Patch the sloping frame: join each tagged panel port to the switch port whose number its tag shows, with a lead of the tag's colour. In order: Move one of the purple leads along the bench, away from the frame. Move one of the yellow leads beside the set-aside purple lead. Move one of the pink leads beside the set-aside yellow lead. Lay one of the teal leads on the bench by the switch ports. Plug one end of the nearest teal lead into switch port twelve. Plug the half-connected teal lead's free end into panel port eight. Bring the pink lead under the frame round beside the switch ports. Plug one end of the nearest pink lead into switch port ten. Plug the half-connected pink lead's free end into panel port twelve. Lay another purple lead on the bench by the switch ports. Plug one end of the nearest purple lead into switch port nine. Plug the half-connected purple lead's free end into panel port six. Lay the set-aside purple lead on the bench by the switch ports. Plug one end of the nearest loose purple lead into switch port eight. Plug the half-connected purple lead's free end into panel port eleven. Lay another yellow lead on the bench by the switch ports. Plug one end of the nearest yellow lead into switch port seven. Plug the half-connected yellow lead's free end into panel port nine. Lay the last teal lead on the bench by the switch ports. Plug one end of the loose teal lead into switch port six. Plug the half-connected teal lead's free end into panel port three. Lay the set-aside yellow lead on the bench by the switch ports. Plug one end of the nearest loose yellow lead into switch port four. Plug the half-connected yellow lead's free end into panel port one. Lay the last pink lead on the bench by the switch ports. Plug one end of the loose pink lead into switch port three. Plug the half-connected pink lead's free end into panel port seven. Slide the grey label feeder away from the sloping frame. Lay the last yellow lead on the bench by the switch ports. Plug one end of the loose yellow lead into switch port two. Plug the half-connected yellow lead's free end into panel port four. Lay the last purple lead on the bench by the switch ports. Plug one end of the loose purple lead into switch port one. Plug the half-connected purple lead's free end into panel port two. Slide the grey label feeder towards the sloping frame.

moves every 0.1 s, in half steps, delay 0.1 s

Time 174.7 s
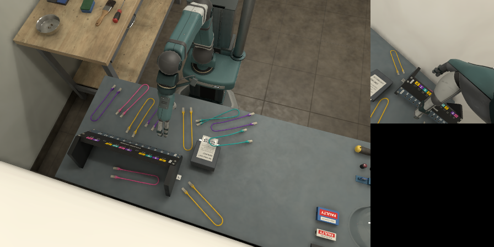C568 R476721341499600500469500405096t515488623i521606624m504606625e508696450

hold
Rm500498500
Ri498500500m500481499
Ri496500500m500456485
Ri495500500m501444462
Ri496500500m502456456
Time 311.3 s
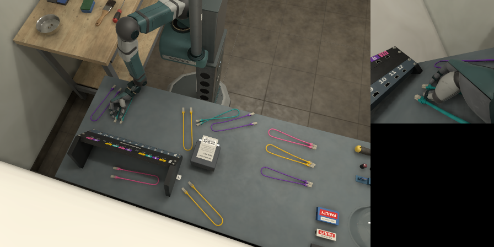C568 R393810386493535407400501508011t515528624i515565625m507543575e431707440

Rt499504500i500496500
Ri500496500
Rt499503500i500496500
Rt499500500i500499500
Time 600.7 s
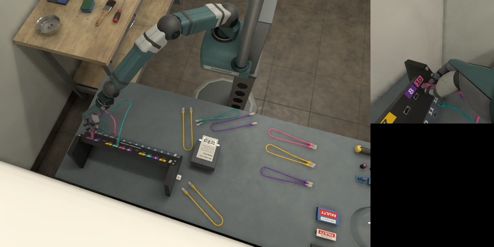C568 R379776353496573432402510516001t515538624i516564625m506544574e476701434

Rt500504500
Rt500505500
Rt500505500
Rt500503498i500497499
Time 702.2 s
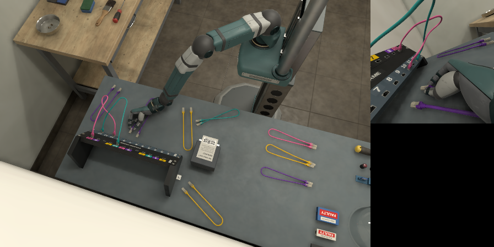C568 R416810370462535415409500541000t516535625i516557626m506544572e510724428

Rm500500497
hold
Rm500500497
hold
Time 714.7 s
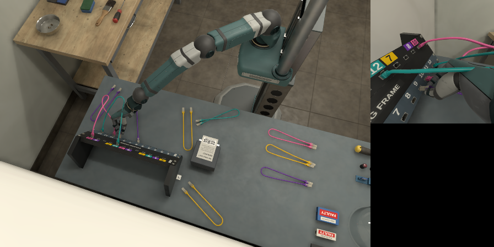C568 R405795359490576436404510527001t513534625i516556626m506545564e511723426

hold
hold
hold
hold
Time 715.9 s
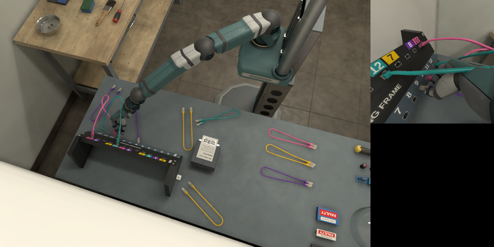C568 R405795358495579439404514526001t514534625i516556626m506545564e511727426

hold
hold
hold
hold
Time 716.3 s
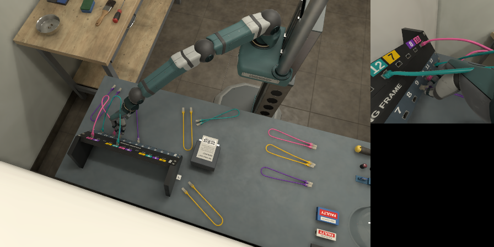C568 R405794358497580441404515525001t514534625i516556626m506545564e511729426

hold
R506502493
R506502490502498499500
hold
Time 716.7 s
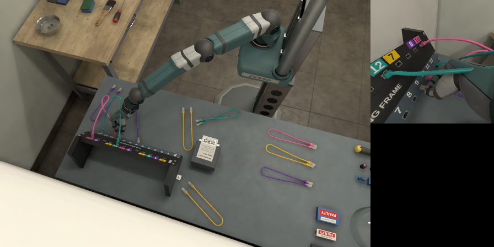C568 R405794358497580441404515525001t514534625i516556626m506545564e511729426

hold
R505502491500498500500
hold
hold
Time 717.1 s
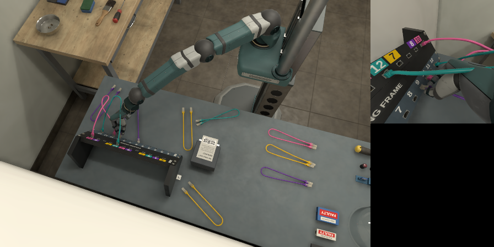C568 R406794358497581441404515524001t514534625i516556626m506545564e511729425

hold
hold
hold
hold
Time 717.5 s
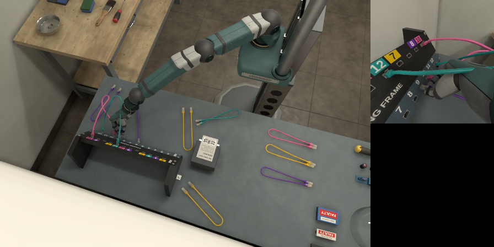C568 R406795358497581441404515524001t514534625i516556626m506545564e511729425

R506502490
R506502489
R506502489
R506504489
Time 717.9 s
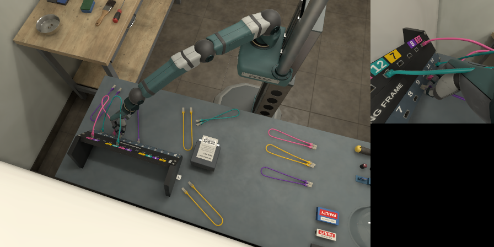C568 R406795357497581441404515524001t515534625i516556626m506545564e511729425

hold
hold
hold
R503502492t502517494i503484494
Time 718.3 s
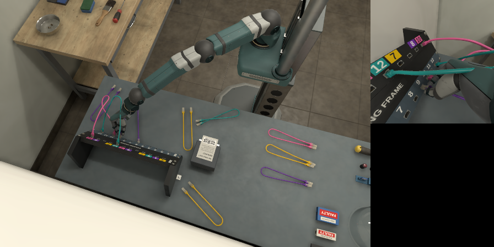C568 R406795357497580441404515524001t515534625i516556626m506545564e511730425

R502502495t501509497i501493497m500499503
Rt501499499i500504499m500500506
R504500494498500501500t500496499i499507499m500499506
R505502497493502508500t500496499i499508499m500500505
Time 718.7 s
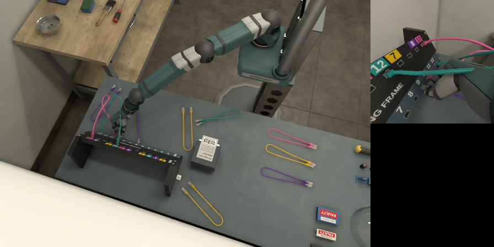C568 R406795357497581441404515524002t515533625i516557626m507544566e511730425

R505504502486506513500t500497499i499508500m500500504
R506504508482508517500i499509501m499500505
R506506513478510519500t501500500i499509501m499501506
R506504517477510522500t500500501i498509502m499501506
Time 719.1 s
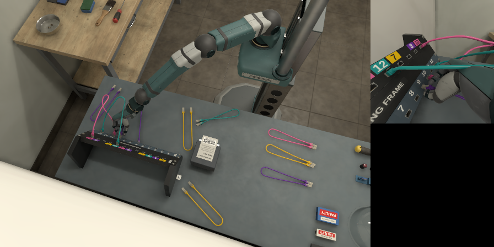C568 R406795357489575434404509526007t515530624i516560624m507543572e512721426

R505504520476510520500
R504504518479508517500
R501504513484506512500
R501502506m500500501
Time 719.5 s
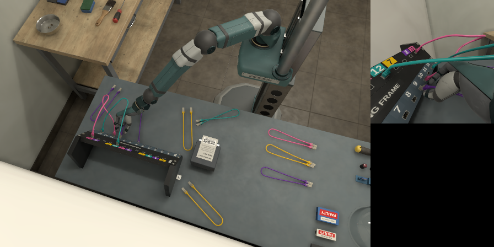C568 R407795360474560424405500532011t515529625i515566626m506544578e512716427

R503500501i499502500
R502500499498500501500i499500500
Rt500506500i500495500m500499497
Ri501493500m500499496
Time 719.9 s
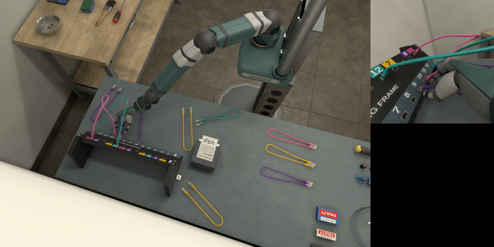C568 R407795361472557423406499533012t515529625i515568626m506544578e512716427

Rt500506500i501492500
Rt500500499i501492499
Ri501493499
Ri501493500
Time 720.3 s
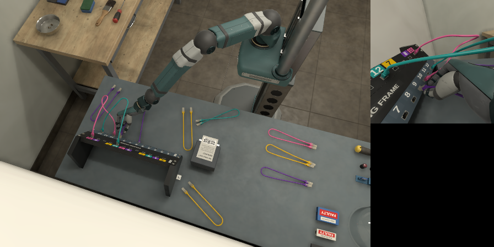C568 R407795360472557423406499533003t515533625i516558626m506544575e512717427

hold
R500498500t501501500i500499499
Rt501507499i501494497m500500498
Rt501511498i501491496m500500497
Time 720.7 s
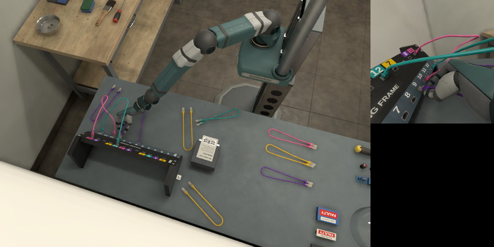C568 R407795360472557423406499533002t515532624i516555626m506543575e512717427

Rt501509498i501492498
Ri501493498m500500497
Rm501500497
R501498497m501500497
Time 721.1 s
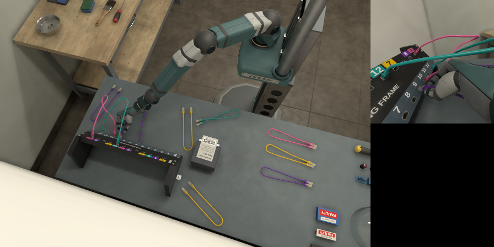C568 R407795360472557423406499533000t514534624i516554626m506544572e512716427

R499494494t501505499i501495499m500500497
R498492492m500500497
R500494491t501506499m500500497
R500498491i501494498
